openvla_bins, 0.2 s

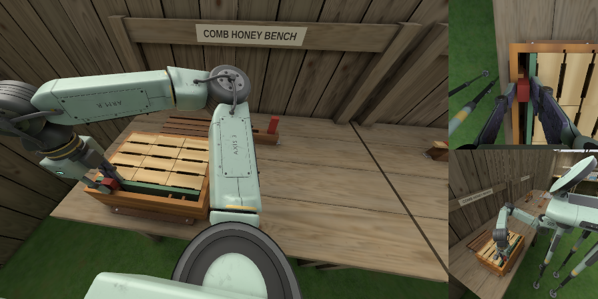R -332 94 428, 1 65 76, 14 -75 64, 29. Base. Head 8 49. Camera 519, 0 -66 -75

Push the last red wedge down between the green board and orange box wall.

129 116 115 128 128 128 62 128 128 128 128 128
